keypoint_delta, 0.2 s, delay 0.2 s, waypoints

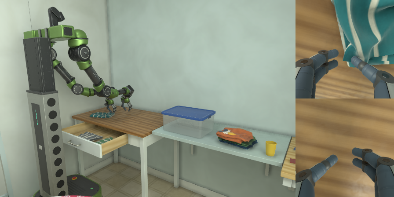R -223 543 2142, 13 96 27, 92 -1 -39, 28, tips 0 -23 145, 12 22 147, -12 22 147. L -389 575 2195, 16 98 14, -86 7 50, 24, tips 0 21 145, 12 -21 147, -12 -20 146. Base. Camera 1400, 0 20 98, 100 2 0

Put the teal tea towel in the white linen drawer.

R500500501504501497495501500t500500500i500501500m500501500 L501510501504499498496500503t500500500i500499500m500500500 B500500500
